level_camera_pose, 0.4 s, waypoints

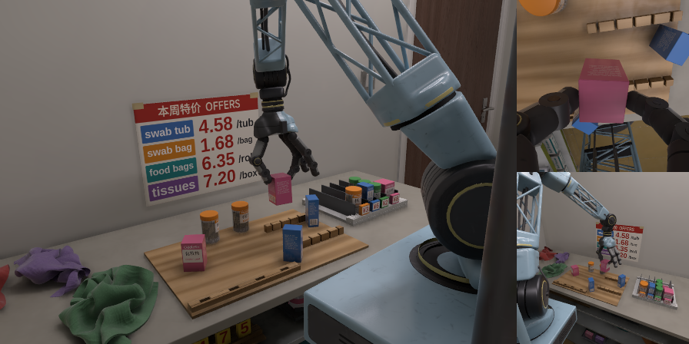R 45 301 1013, 6 100 -6, 93 -3 38, 44, tips 0 -35 176, 30 100 174, 0 32 178, -30 98 175. Camera 499, -1 28 96, 100 4 0
R511575503506600494593497538044t500500500i500500500m500500500r500500500

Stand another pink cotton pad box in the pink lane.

R534575524510599488599490502030t500509498i500495503m500488497r500497501
